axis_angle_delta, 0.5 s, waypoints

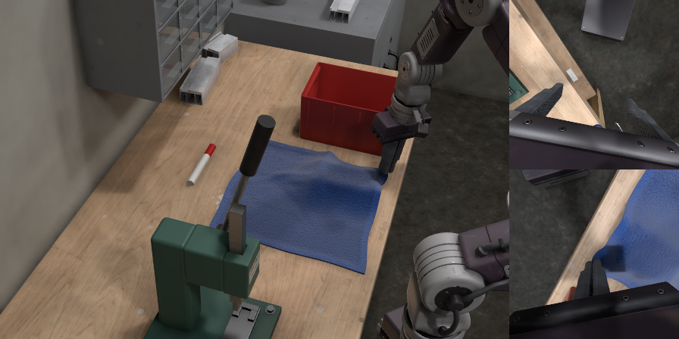R 74 -586 33, 7 -8 -99, 100 -3 7, 2. L 458 -20 210, 0 0 -100, 0 100 0, 110. Camera 860 313 1031, -34 -67 -66, -90 44 2

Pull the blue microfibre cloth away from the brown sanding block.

right position: 5.8 5.8 7.1; rotation: 0.08 0.06 0.99 31.1; gripper: 0.0
left position: 0.0 0.0 0.0
